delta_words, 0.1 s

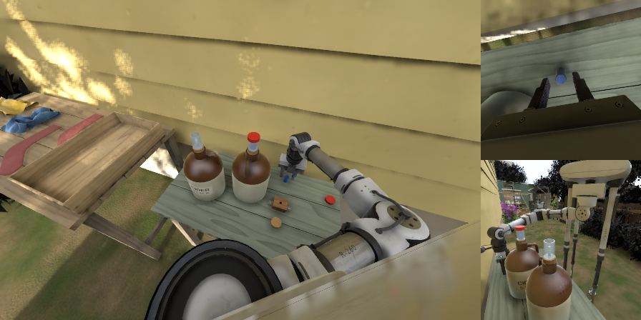R 230 640 460, 0 100 0, 95 0 -31, 44. Camera 687, 0 75 66, 100 0 0

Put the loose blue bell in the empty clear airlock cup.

R down 3 tipaway 0 close 26
